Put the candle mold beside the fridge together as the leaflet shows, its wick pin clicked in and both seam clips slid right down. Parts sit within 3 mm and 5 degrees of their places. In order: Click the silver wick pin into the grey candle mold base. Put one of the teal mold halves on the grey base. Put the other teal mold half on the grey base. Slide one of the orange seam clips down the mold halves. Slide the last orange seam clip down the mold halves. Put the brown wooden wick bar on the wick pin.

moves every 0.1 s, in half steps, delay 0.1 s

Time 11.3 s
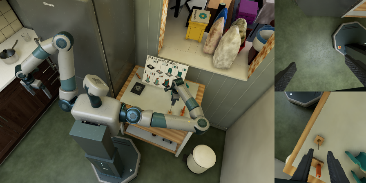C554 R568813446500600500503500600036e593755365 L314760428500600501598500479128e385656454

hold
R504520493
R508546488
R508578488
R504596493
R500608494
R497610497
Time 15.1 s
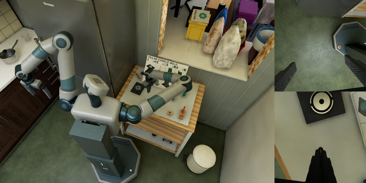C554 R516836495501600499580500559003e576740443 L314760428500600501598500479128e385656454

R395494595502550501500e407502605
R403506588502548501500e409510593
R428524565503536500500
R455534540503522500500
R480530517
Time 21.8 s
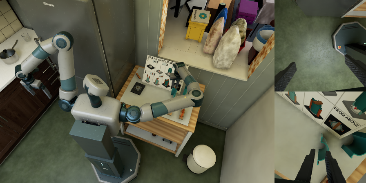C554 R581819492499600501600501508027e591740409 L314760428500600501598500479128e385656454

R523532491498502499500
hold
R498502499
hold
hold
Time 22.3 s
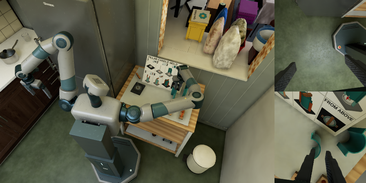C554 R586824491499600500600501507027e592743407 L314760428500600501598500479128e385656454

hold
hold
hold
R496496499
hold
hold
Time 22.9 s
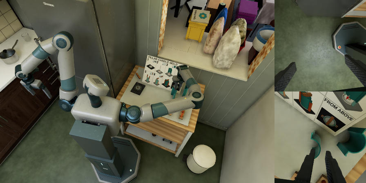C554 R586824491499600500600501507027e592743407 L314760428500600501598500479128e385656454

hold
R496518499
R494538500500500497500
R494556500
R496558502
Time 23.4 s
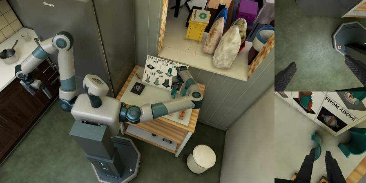C554 R585830491500600500600500507027e592745408 L314760428500600501598500479128e385656454

R498554499
R498542499
R497524497e498502509
R497508497
hold
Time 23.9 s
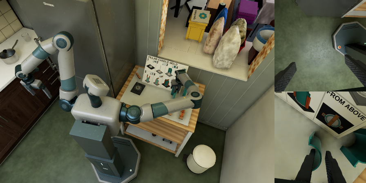C554 R585839491501600500600499507027e592747410 L314760428500600501598500479128e385656454

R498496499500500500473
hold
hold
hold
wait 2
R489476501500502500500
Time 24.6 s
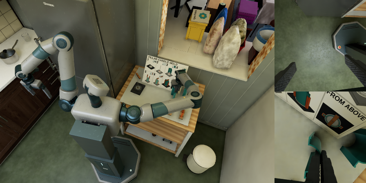C554 R585838491500600500600500507004e592747410 L314760428500600501598500479128e385656454

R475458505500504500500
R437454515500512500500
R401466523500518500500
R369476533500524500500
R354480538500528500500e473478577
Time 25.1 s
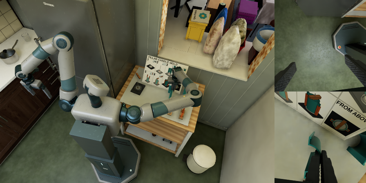C554 R574832494501600500600499499004e591744412 L314759428500600501598500479128e385656454

R348482539500530500500e467478588
R348482539500530500500e462476591
R348482536500530503500e454480597
R348482536500530503500e448480598
R350482537502528501500e440480601
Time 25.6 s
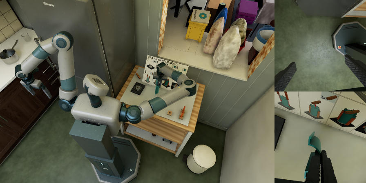C554 R541828503501600499597499477004e584740430 L314760428500600501598500479128e385656454

R351484538500528500500e431484605
R353486540500526500500e424484604
R358490539500524500500e421488598
R381498535502518501500e427492582
R410504528502512501500
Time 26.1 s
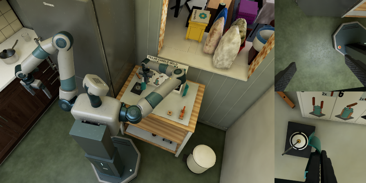C554 R509826511501600499591499458004e568735452 L314760428500600501598500479128e385656453

R449504517
hold
hold
hold
hold
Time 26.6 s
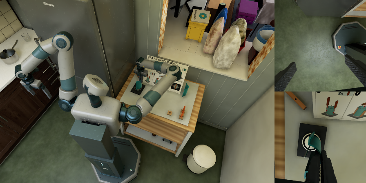C554 R500827514500600500589499454004e561735460 L314760428500600501598500479128e385656453

hold
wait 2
R501498498
hold
hold
R500498497
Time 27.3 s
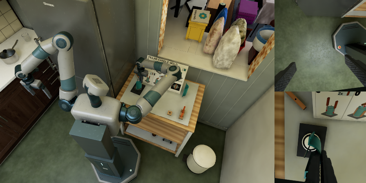C554 R500827515500600500589499454004e561735460 L314760428500600501598500479128e385656453

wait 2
R496510499
R494520500
R492526501
R493524502502500501500
R493520502
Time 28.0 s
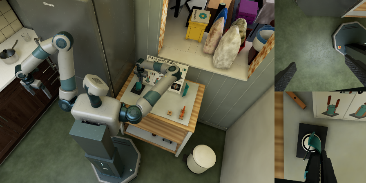C554 R499830515501600499589499454004e560737461 L314760428500600501598500479128e385656453

R496516499
R498514499
R500512497
R500512497
R498510499
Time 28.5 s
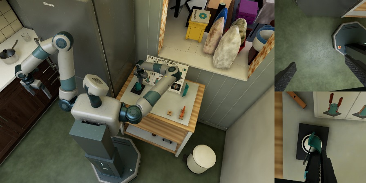C554 R499834515500600500589500454004e560740462 L314760428500600501598500479128e385656453

R498506499
hold
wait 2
R500502497500500500511
hold
hold
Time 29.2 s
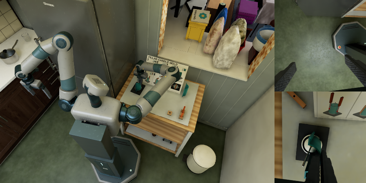C554 R499835515500600500589500454008e560740462 L314760428500600501598500479128e385656453

hold
R497486500
R498460499
R500430497
R500408497
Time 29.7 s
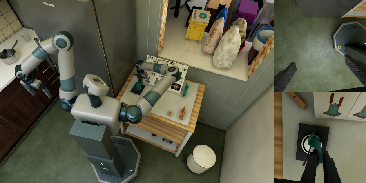C554 R499834515500600500589500454015e560739462 L314760428500600500598500479128e385656453

R504404495
R514414496e507456482
R541438493e520468470
R577466487e539486454
R611488482500498500513e556504438
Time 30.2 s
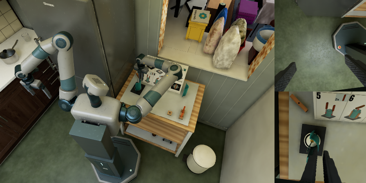C554 R501815515500600500589500455015e562730458 L313760428500600501598500479128e385656453

R632498479500496500500
R640500478
R643500478500496500500
R643500478
R641502476500496497500e543518431
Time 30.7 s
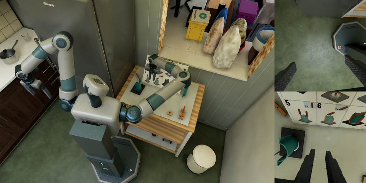C554 R529814511499600500590501456028e576732441 L314760428500600501598500479128e385656453

R640502478e536514436
R640500478500496497500e532512438
R641500476e528514443
R641500476e523516451
R641502476500498500500e519516456
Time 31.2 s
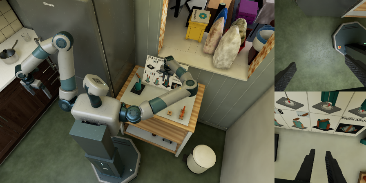C554 R564815506500600500591500459028e586737423 L314760428500600501598500479128e385656453

R640502478501496498500e515514468
R640500478
R642500479500496497500
R640506478
R634516478500496497500
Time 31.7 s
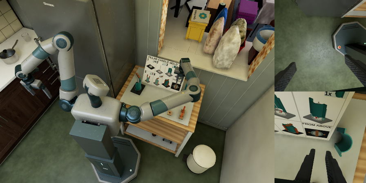C554 R593816502499600500592501461028e589739418 L314760428500600501598500479128e385656453

R611528482
R576538489
R539538494
hold
hold
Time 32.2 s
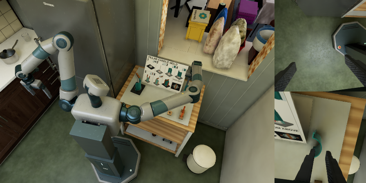C554 R616823499499600500593500463028e589745419 L314759428500600501598500479128e385656454

hold
hold
hold
hold
hold
R494496500
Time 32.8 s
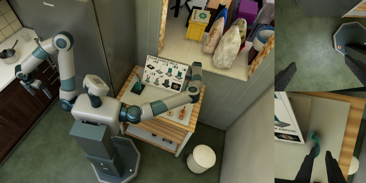C554 R616824499500600500593500463028e589745419 L314760428500600501598500479128e385656453

hold
hold
hold
hold
R498518499
R496538499
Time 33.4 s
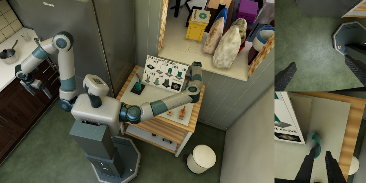C554 R615824500500600500593500463028e589745419 L314760428500600501598500479128e385656454

R496558499e495516515
R496562499e495518515
R498554499e495518515
R497540497e498520511
R497522497
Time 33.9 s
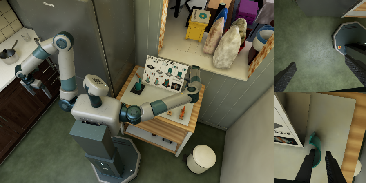C554 R615836500500600500593500463028e588748421 L314760428500600501598500479128e385657453

R497508497
hold
R497498500500500500472
hold
hold
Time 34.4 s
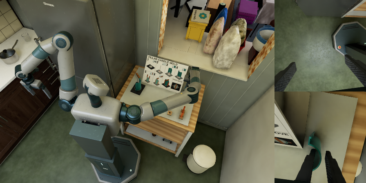C554 R615838500500600500593500463004e588750422 L314760428500600501598500479128e385656454

hold
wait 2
R498468499500498500500
R498438499500494500500
R497396500500490500500
R497372497500488500500
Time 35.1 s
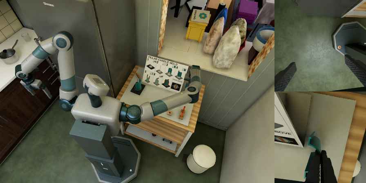C554 R615832500500600500594500465004e588748421 L314760428500600501598500479128e385656454

R497354497500486500500
R494350498500486500500
R486352501500480500500
R471356509500472500500e484438515
R441376523498454499500
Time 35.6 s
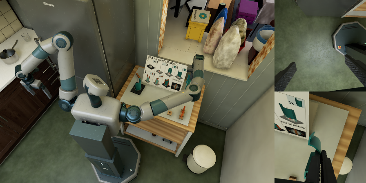C554 R614801500500600501597500477004e588738418 L314760428500600501598500479128e385656454

R412400535498438499500
R385436549497426500500
R369466554499422502500
R364488554499420502500
R361496552500418500500
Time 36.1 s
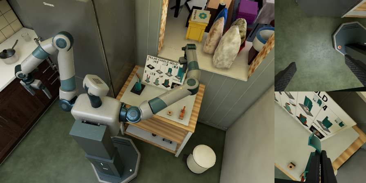C554 R593785510501600500596499526004e584728425 L314760428500600501598500479128e385656454

R357498546502418501500e473488553
R356498542500418503500e470488551
R352500537500418503500e467488554
R352500531500416503500
R352502526500416500500
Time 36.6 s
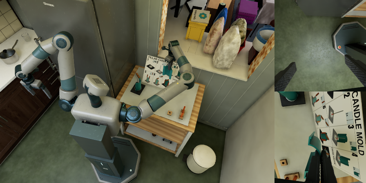C554 R562785520501600500562500578004e578725435 L314760428500600501598500479128e385656453

R353502521500416500500
R351502517500416500500
R349502513499418502500e452494562
R349502510499418502500e447490562
R349500510500418503500
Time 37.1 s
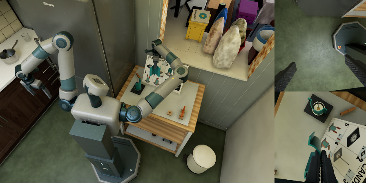C554 R529786524501600500502500600004e569724447 L314760428500600501598500479128e385656453

R351502511500416503500
R352502510500416500500
R352504510500416500500
R353508508500418500500
R360524506502420501500e420512566
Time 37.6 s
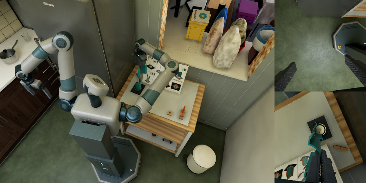C554 R496787527501600500441500581004e555723462 L314760428500600501598500479128e385656453

R377546502502426501500
R419570496502442501500
R461590490499462502500
R500602484
R520604483
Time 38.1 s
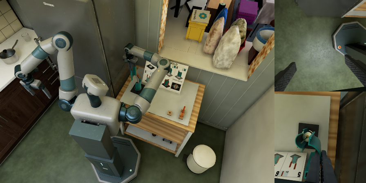C554 R476801527500600500412500547004e542729473 L313760428500600501598500479128e385656453

R530604481502498501500
R531600482e526552491
R526586482
R519568487
R511540491
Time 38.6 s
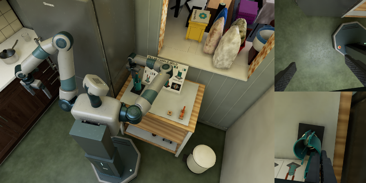C554 R482823524500600500411500545004e548742472 L314760428500600501598500479128e385656453

hold
hold
R500498497
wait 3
R501498498
R503498497
hold
hold
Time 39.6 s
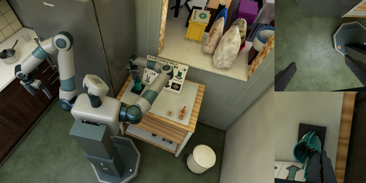C554 R483827523500600500411500545004e550745471 L314760428500600501598500479128e385656453

hold
R503508497
R507520495
R510526495
R510526495500502500500
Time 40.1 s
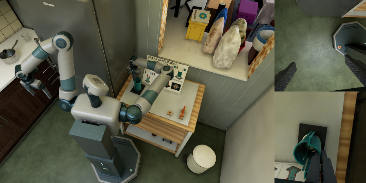C554 R484829523500600500411500545004e550746471 L314760428500600501598500479128e385656453

R507520495
R503516497
R500514497
R500512497
R500512497
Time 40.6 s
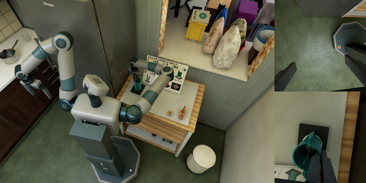C554 R485834522500600500411500546004e551749470 L314760428500600501598500479128e385656453

R500510497
hold
R498502499
hold
hold
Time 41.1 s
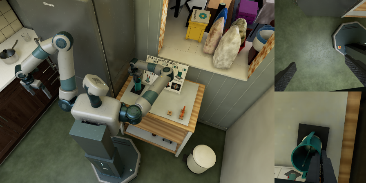C554 R485835522500600500411500546004e550750471 L314760428500600501598500479128e385656453

R501502498500500500511
hold
hold
hold
R503488497
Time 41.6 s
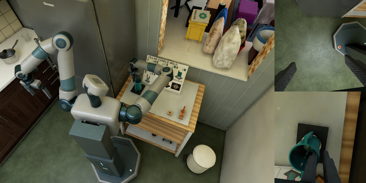C554 R485835522500600500411500546014e550750471 L313760428500600501598500479128e385656453

R503464497
R501434498
R500410497
R501400493500504500500
R506396490500512500500e505440488
